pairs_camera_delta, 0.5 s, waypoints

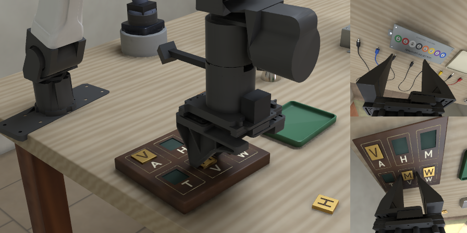R 39 48 678, 4 88 47, 74 -34 58, 37. L 426 -269 1044, 2 89 46, 58 -39 72, 75. Camera 390, -3 -88 -47

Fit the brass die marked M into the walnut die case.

R: position x=-1 y=+0 z=-1 rotation rx=+0.0 ry=+0.5 rz=+0.2 grip=-17 | L: position x=+0 y=+0 z=+0
